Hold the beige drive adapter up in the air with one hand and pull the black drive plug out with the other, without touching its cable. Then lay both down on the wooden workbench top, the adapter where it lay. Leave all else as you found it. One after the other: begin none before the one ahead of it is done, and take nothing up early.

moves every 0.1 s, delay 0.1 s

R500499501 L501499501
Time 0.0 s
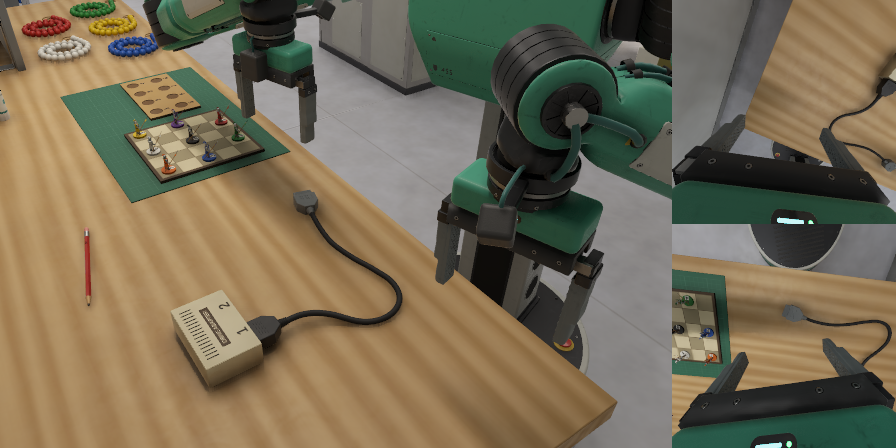C538 R478607446500600500576500435110e431588516 L538603349500600500424500565110e623585358

R501497501 L500497501
R501492501e500493499 L500491501e498493500
R501485501e500486500 L501484501e498485500
R500478501e500480499 L501478501e498480500
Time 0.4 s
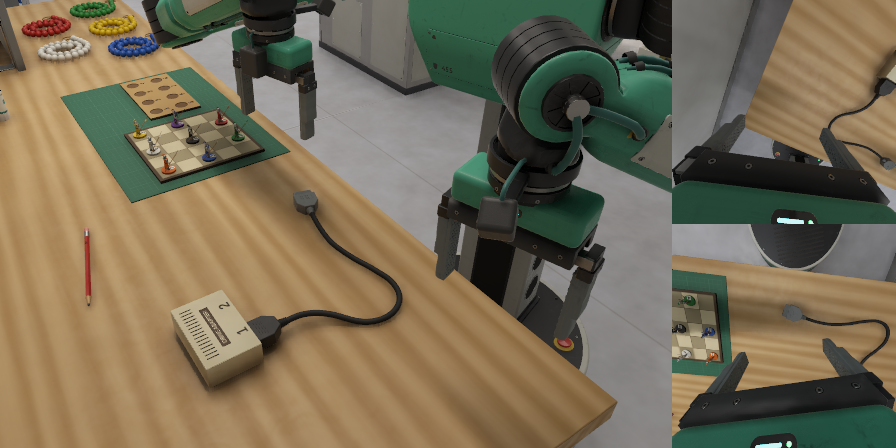C538 R478604446500600500576500435110e431587516 L538600349500600500424500565110e622584358

R501474501e500479498 L501475502e497479500
R501475501e500479498 L500476501e497479500
R500479501e500480500 L500478501e498480500
R500480501e500481500 L501480501e498481500
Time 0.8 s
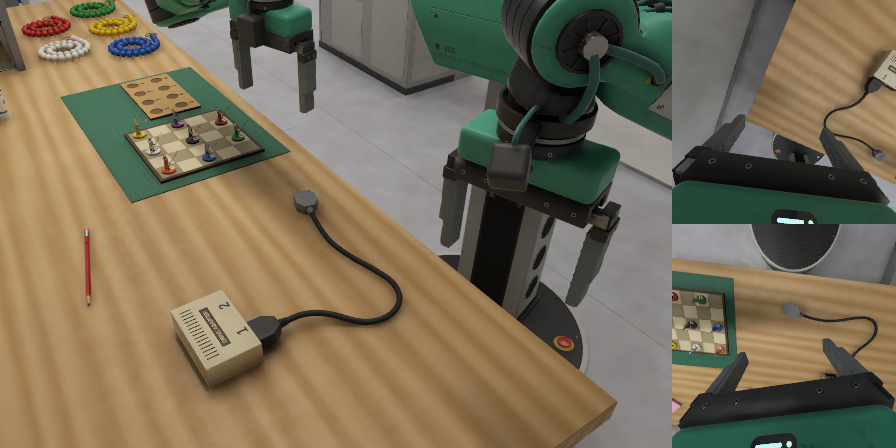C538 R478594446500600500576500435110e431578515 L538590349500600500424500565110e622575358

R500480501e500481500 L501480501e498481500
R501481501e500482500 L501480501e498481500
R501481501e500482500 L500481501e498482500
R501481501e500483500 L500481501e498482500
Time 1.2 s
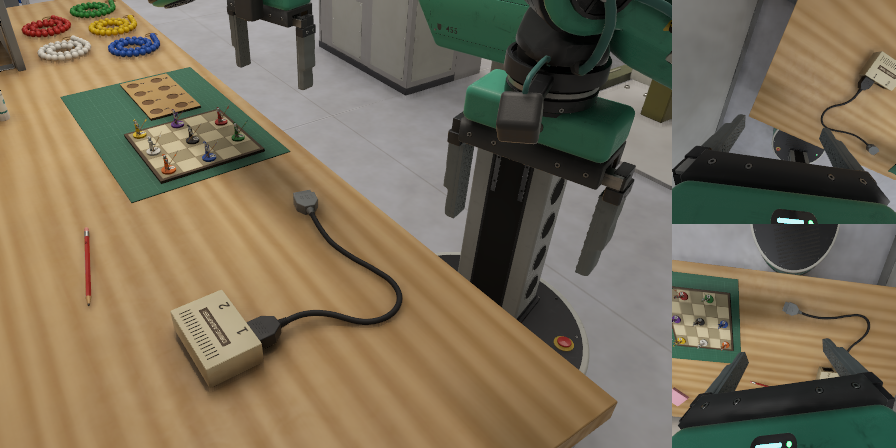C538 R478586446500600500576500435110e431569516 L538581349500600500424500565110e622566358

R500481501e500483500 L500481501e498482500
R500482501e500483500 L501481501e498482500
R500485501e501485501 L501485502e499484501
R501492501e501490501 L501492502e500489501
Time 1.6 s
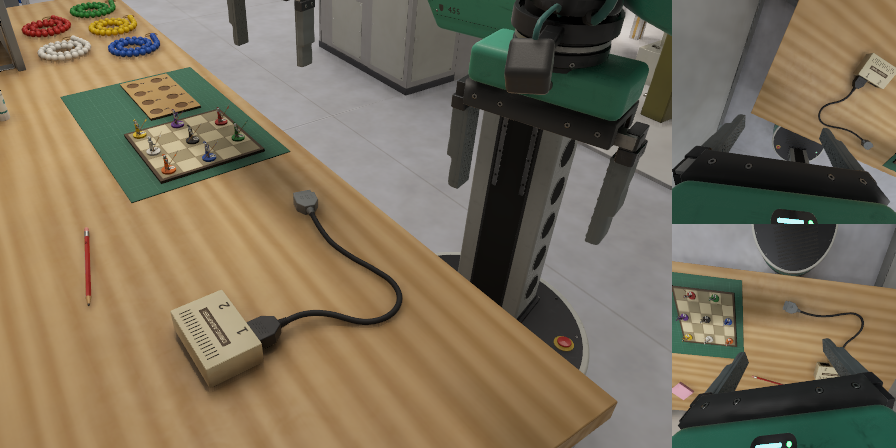C538 R478578446500600500576500435110e431561516 L538573349500600500424500565110e622558358

hold
hold
hold
hold
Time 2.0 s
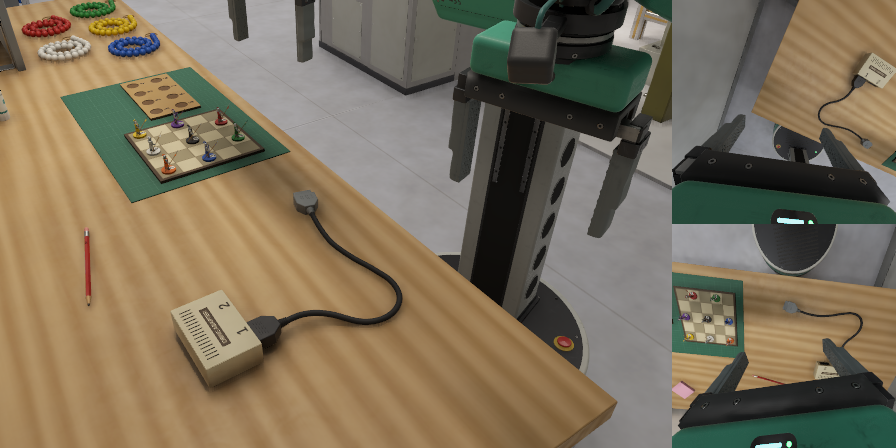C538 R478577446500600500576500435110e431558516 L538573349501600501424500565110e623555358

R498501497500504499490e498495502 L497499504499501501460
R496505493500508497500e497489505 L493500507499501501460e497495498
R493509489500511495500e496489506 L489502509498502502460e497490498
R491512485499514494500e497491505 L487502511498502502476e496488498
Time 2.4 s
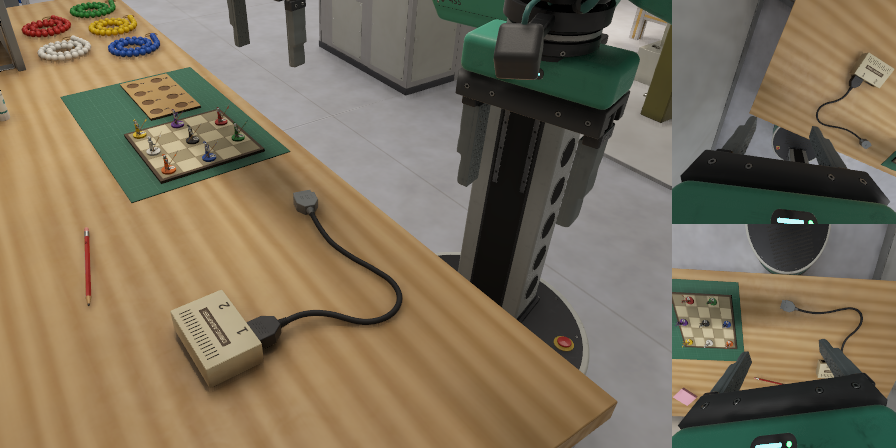C538 R477579443503600500570498429100e431556517 L536573351499600499425500566070e622554358

R490513482499516494500e497489504 L485503512498502502500e495490499
R490513482499517494500e499493502 L485504513498503503500e494488498
R490513482499517494500 L485504513498503503500e493490499
R490514482499517493500 L485504513498503503500e490496500
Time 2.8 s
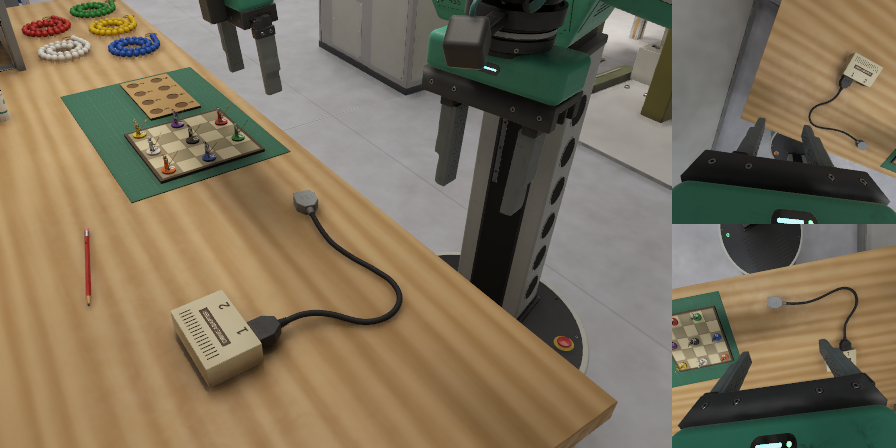C538 R472585435512599498550492414100e430552519 L529575356496600496427500569054e621549357

R490514481499517493500 L484504513498503503500e489500500
R490514481499517493500 L484505513498503503500
R491514481499517494500 L485505512498502503500
R491513480499517494500 L484504512497502503500
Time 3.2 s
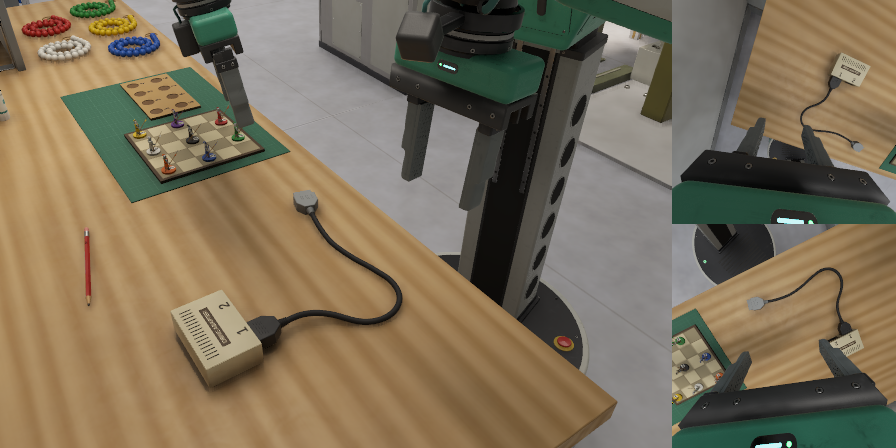C538 R467592427522597492525487404100e431557518 L522578361491599493430499572054e617548357

R492514481499517493500 L485505512497503503500
R491514481499518493500 L485506512498503503500
R491515481499518494500 L485507512498503503500
R491515480499517494500 L485507511498503502500
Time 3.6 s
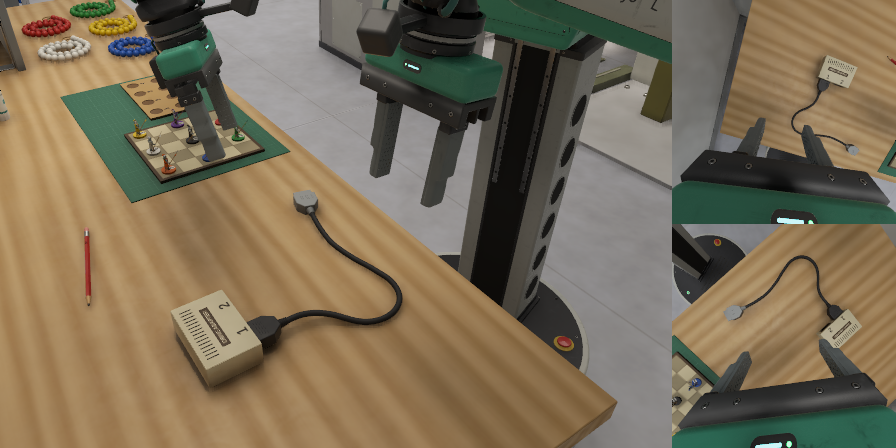C538 R464598419528595486501485401100e432561516 L516580365487599490433499574054e612550358

R492515480499517494500 L484507512498503502500
R492515480499517494500 L484507511497503503500
R492515481499517494500 L485507511497503503500
R492515481499517493500 L485508510498502503500
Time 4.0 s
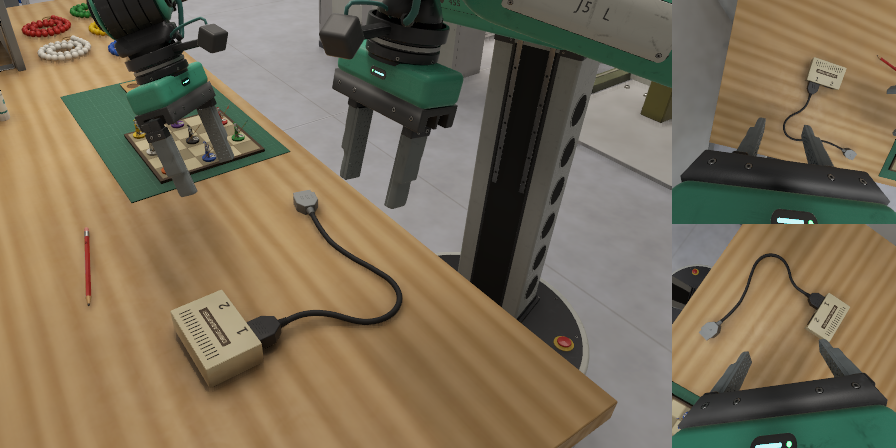C538 R459605410532592477473486405100e434566514 L509584370484598488436499577054e606553359

R493515480499517493500 L485509510498502503500
R493517480499517494500 L486510509498503503500
R494516480499517494500 L486511508498503503500
R495517481499518494500 L487512507498503503500
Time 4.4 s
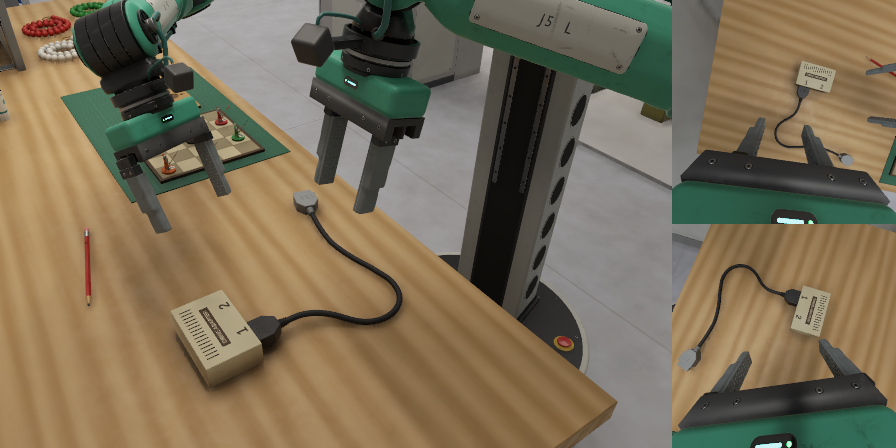C538 R455613400535588467445490417100e437571511 L501589374478596485440499580054e602555360

R496517481499518494500 L487513506497503503500
R498518482499517493500 L488514505497503503500
R499517484499515494500 L490514503498502503500e494513505
R501515486499513495500 L493512500499502502500
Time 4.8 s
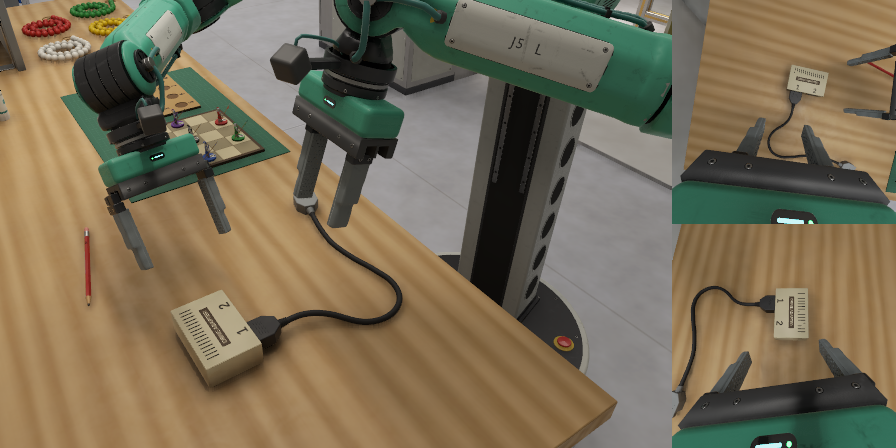C538 R453622391534584457425496434100e440577508 L495595376474595482444500583054e598559362

R503511490500510496500 L496510500499502502500
R503507494500508498500 L497507500
R502503497 L499503500499500501500
hold
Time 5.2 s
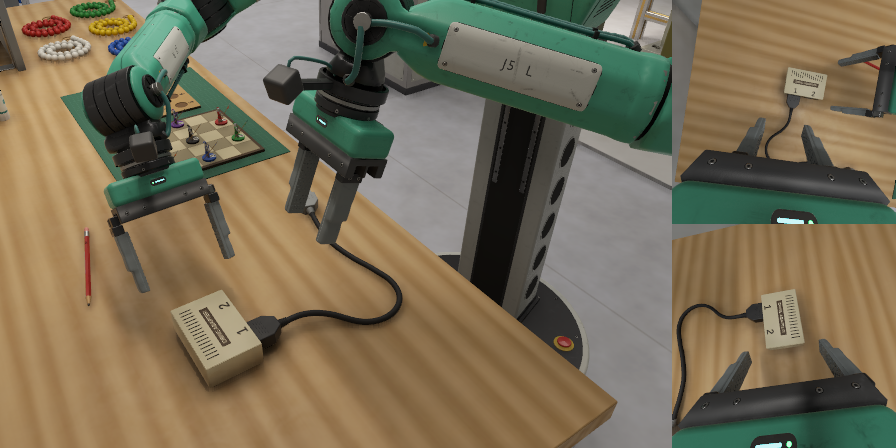C538 R454626387531582452416500445100e442580506 L493599376471594482445499584054e598563363

R501499501
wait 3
L501498501
R501498502 L502498502
hold
